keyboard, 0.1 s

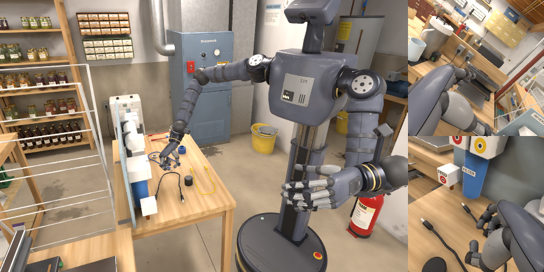R -164 685 991, 22 89 -39, -82 -6 -58, 12, tips 17 28 107, 17 66 107, 7 43 74, -10 40 66, -21 39 59. L 205 341 460, -84 24 49, 53 9 85, 96, tips 15 12 123, 21 -106 124, 4 -106 125, -13 -107 122, -28 -104 102. Base. Camera 766, 0 45 89, 100 1 0

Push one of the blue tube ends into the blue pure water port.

R> a3 r1 w6 x1
